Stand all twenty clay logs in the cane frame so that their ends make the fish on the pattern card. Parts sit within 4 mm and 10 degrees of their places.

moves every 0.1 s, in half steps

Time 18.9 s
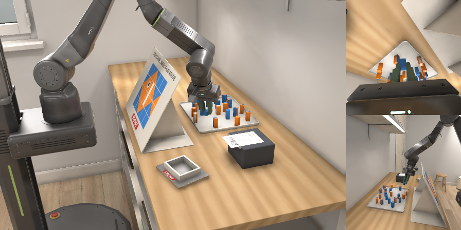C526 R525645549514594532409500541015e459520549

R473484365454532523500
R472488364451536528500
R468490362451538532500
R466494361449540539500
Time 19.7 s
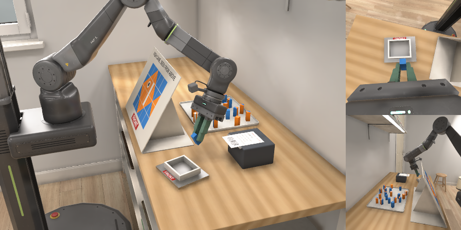C526 R511642490458587474446500584015e468531537

R461502372471536548500
R464504373476532544500
R468508375481528540500
R469512376486522534500
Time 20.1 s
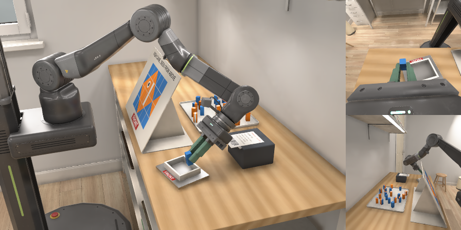C526 R506642466431568474465500594015e479553521

R472516380490516527500
R479516393494510515500
R484514407498504508500
R490510431
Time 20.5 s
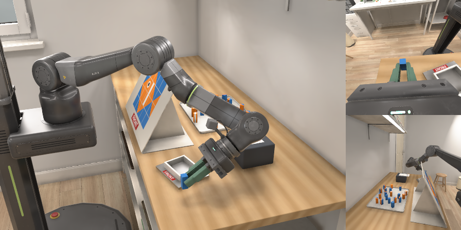C526 R501646441421557478473500596015e480574505

R493508458
R497502480
hold
R497500501
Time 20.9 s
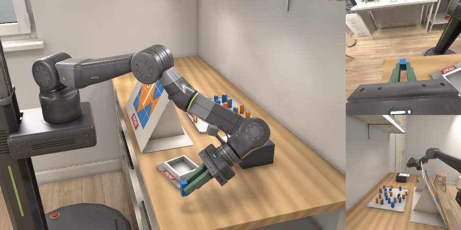C526 R501647437421557478473500596015e480580502

hold
hold
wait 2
R498498504
hold
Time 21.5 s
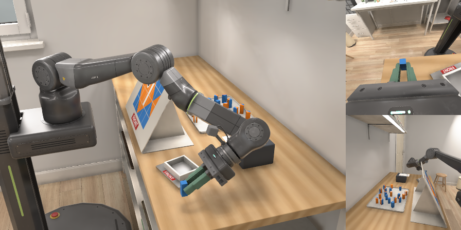C526 R501647437421557477473500596015e480580502

hold
hold
R497514501
R496532498
R496548498501500498500
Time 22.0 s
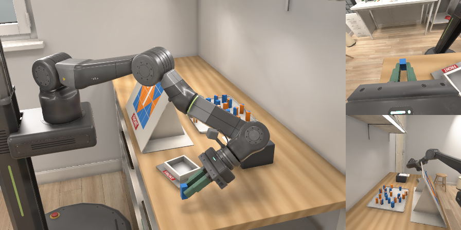C526 R501650437421557477473500596015e480583502

R497552496
R496540498
R497526501
R499512502
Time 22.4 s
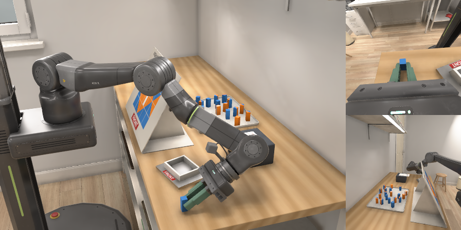C526 R501659436421557478473500596015e481590501

R499506502
hold
R496498503500500500511
hold
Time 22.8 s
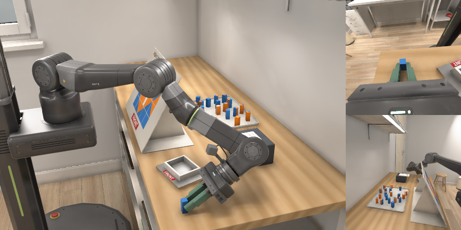C526 R501660436421557478473500596015e481591501

hold
hold
hold
hold
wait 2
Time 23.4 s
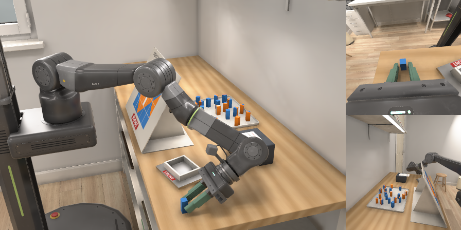C526 R501660436421557478473500596026e481591501

R497488501
R497474501
R497452501
R497438501
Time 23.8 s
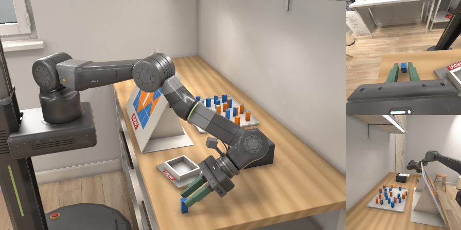C526 R501653436421557478473500596026e480586501

R497440501
R498454504
R498472504
R497486501501500498500
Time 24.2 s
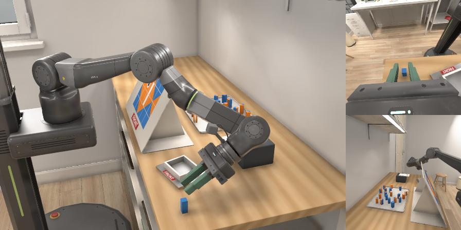C526 R501645436421557478473500596026e479579502

R496492500502500492500
R496492500503500486500
R493490501507500474500
R490496501511500463500
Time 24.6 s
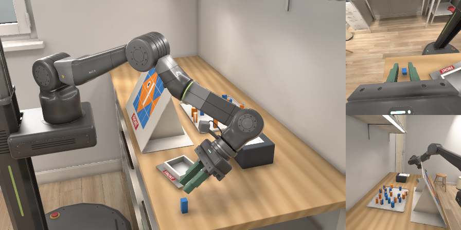C526 R500644436428566480473500596026e477570501

R487498500512502452500
R488502498513502446500
R491504500516500441500
R495508502516500441500
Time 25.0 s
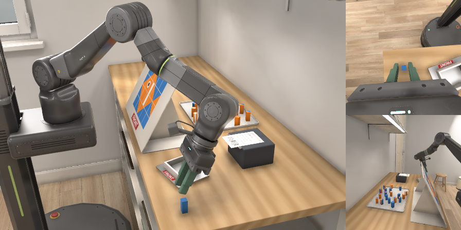C526 R498646435464593490473500596026e465548500

R497508501516500441500
R501508503516500445500
R504506502513500450500
R507506504511500458500
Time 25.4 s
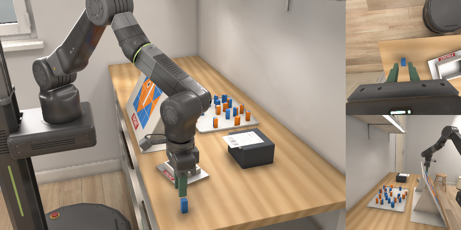C526 R499648436502600500473500596026e453536497

R505504503508500468500
R503502504506500481500
R501498503503500490500
hold
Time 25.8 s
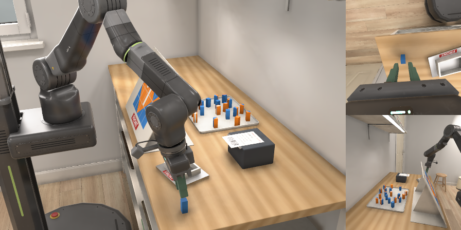C526 R500648436515599504473500596026e449534495

hold
hold
R497516501
R497530501500502500500
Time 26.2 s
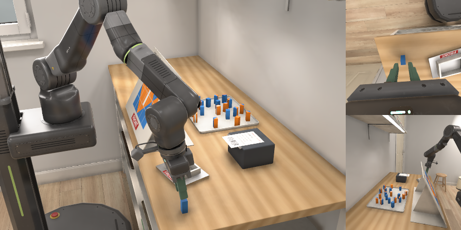C526 R500651436515599504473500596026e450535495

R499530502
R499520502
R499512502
R497506501
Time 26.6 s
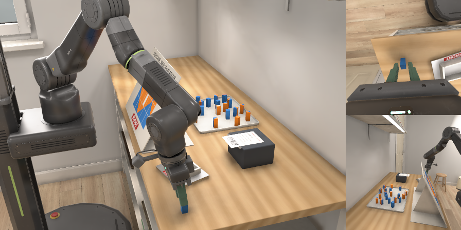C526 R500655436515599504474500597026e451537493

hold
hold
R499498502500500500487
hold
hold
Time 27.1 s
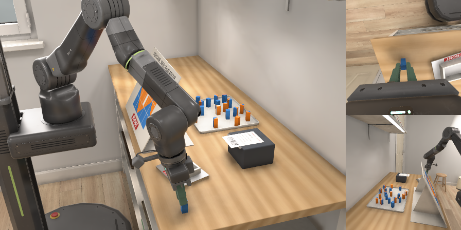C526 R500655436514599504474500597015e451538493

hold
hold
R499498502498500499497
hold
hold
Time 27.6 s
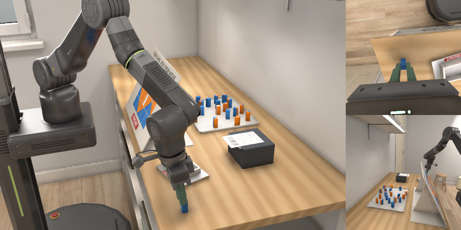C526 R500655436515599503474501597015e451537493

hold
R498480499
R499456502
R499428511501498498500
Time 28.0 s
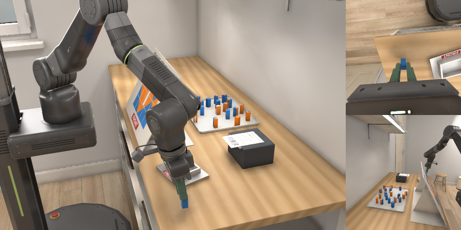C526 R500651436515599503474501597015e450535494

R498414529502494501500
R499430565502490501500
R498460604500488500500
R499480623500484500500
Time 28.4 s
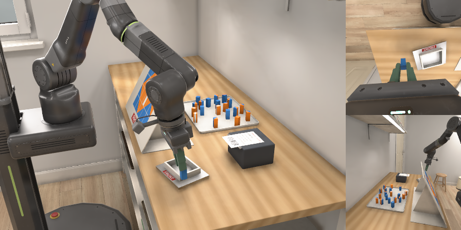C526 R500637453515599505467500594015e445523505

R500490625502482501500
R500498625504482502500
R499504623502482501500
R498510608502482501500
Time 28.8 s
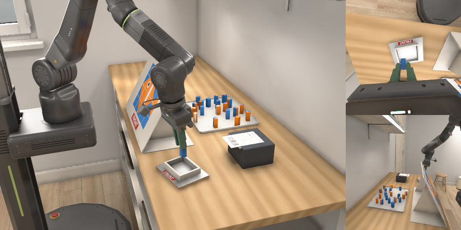C526 R500637479513599508454499589015e444515519

R500514589502484501500
R500518559502490501500
R498518533500494500500
R497510514
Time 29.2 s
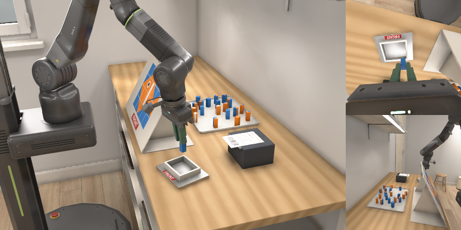C526 R500641490512599509448498585015e445514525

R497502505501498498500
hold
hold
R499512502500498500500
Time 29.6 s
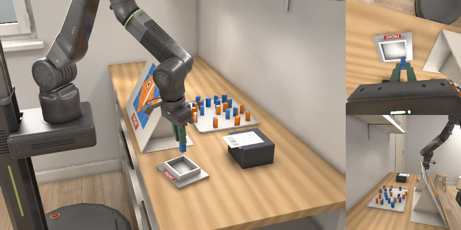C526 R500641490512599509447498585015e446514525

R496528503497498501500
R496536503
R498534504
R498534504
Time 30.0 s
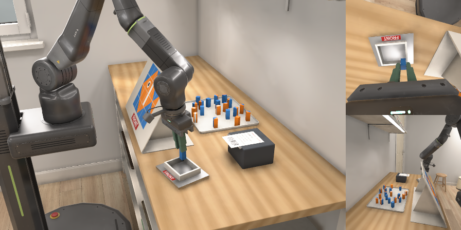C526 R500649491512599508446499584015e450517524

R500530504
R498518504
R496508503
hold
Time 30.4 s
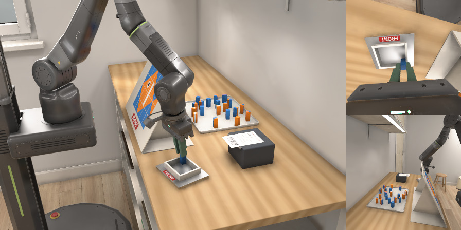C526 R500653491512599508447499584015e452520523

hold
R497500501500500500516
hold
hold
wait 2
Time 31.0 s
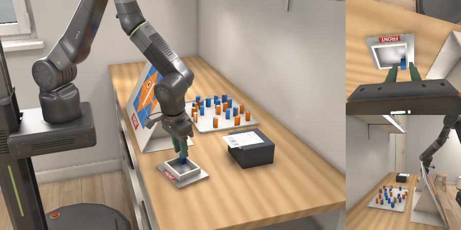C526 R500653491512599509447499585031e452520523

hold
hold
R499498502
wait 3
R500482504
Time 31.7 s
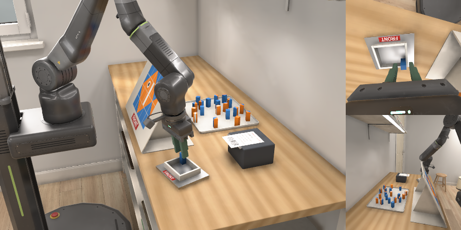C526 R500653491512599508447499585031e452520523

R508464511500500500495
R536454531500502500500
R564454553499506502500
R584456568499510502500
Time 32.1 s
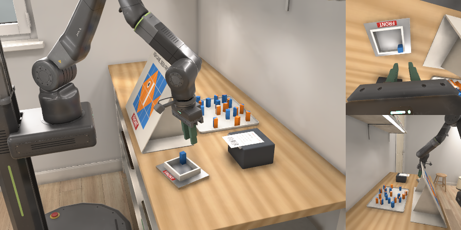C526 R510643499511599508449499586026e451517529

R587464575499514502500
R587474579498518504500
R586482585498520504500
R582490588498520504500
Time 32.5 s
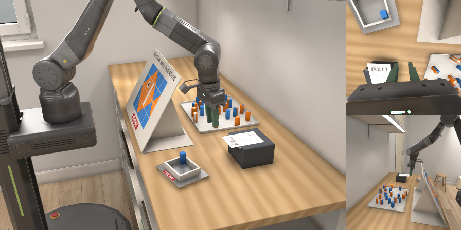C526 R530639517509599505462499592026e458520540

R581498590498522504500
R577506592498524504500
R574514595497524505500
R570518597497522505500
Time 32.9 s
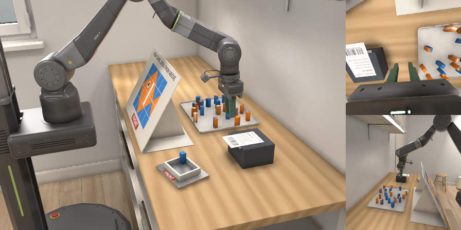C526 R547641537505600501478500598026e467528551

R567522598500522504500
R563524598501522503500
R560524599501520503500
R551518591501516503500
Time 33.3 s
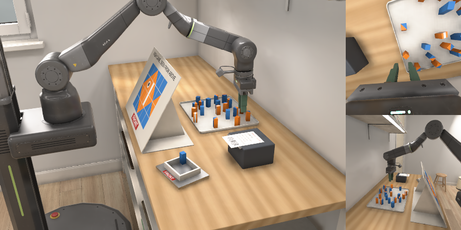C526 R561646558502600500494500600026e477541563

R542514578501512503500
R529506555499508502500
R518502535500506500500
R508498515
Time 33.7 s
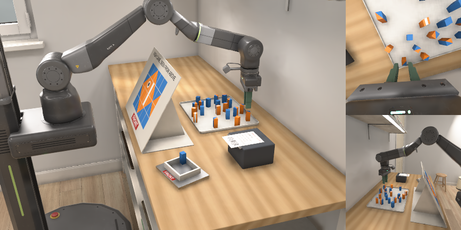C526 R567648569500600500500500600026e481551570

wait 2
R497498501
R497500501
R497514501
R498528499
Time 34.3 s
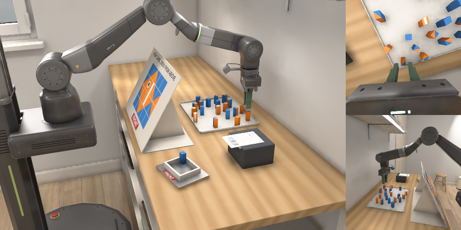C526 R567649569501600500500500600026e482551570

R500530500
R500520500
R497512501
hold
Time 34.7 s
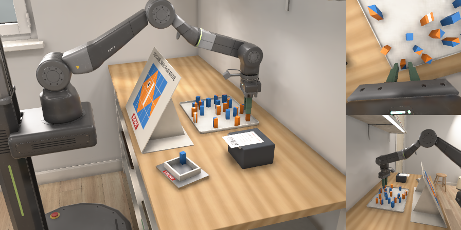C526 R567654569501600500500500600026e483554571

hold
R498498499500502500487
hold
R497500501500500500500
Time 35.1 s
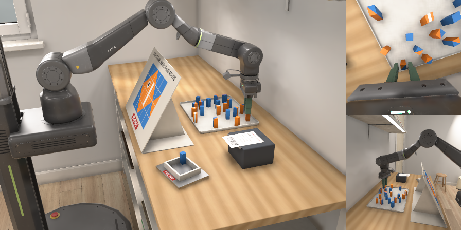C526 R567654569501600500501500600026e483554571

hold
hold
hold
hold
R498498499500500500497
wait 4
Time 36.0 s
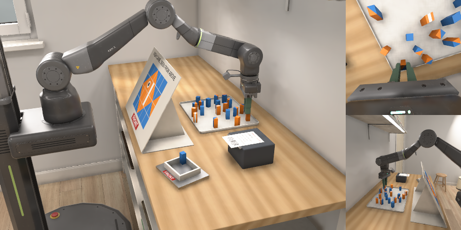C526 R567655569500600500500500600015e483554571

R499476502
R495454497
R479440475500498500500
R461440449502494501500
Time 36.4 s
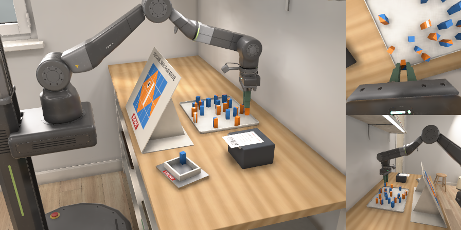C526 R564645566500600500499500600015e481549569

R443448426504490500500
R426460410506488501500
R419468401506484501500
R418472403506482501500
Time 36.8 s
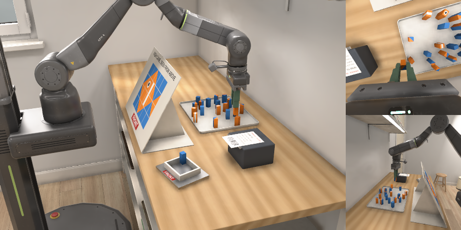C526 R549637546500600505489495599015e471533558

R418476403508480502500
R417480402510478503500
R417486401510476503500
R417494401510474503500
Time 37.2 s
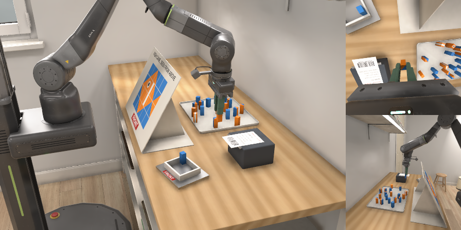C526 R531634524497599512472488595015e462523545

R417502401507476504500
R420506400507478504500
R423514399507478504500
R426520398507480504500
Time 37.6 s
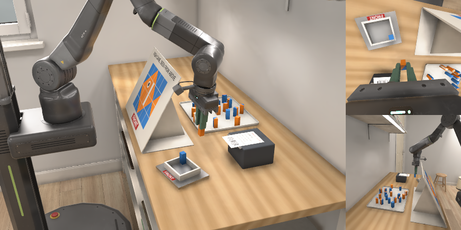C526 R514636502493598518457481588015e456520532

R434524407506482506500
R445522422504486505500
R462518445501490503500
R476510464502494501500
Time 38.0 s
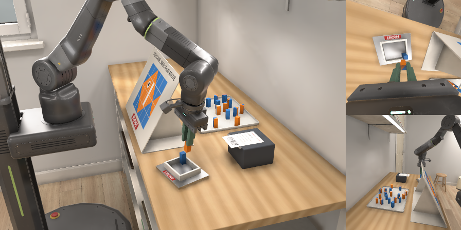C526 R505640488489597520449477583015e455523521

R488504484
R496500495
R497498501497500501500
hold
